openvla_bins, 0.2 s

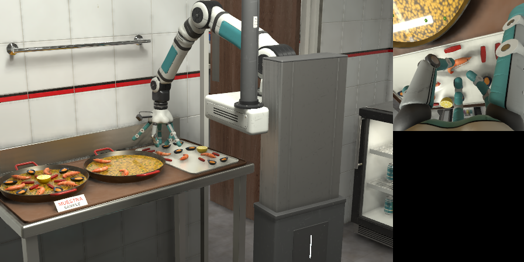R -155 50 2295, -2 98 21, 45 -18 87, 36, tips 0 -26 147, 111 -36 131, 15 21 147, -15 21 147, -112 -36 130. Base. Camera 705, 0 -97 -26

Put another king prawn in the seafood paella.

132 144 131 124 128 120 59 128 128 128 128 128 128 128 128 128 128 128 128 128 128 128 128 128 128
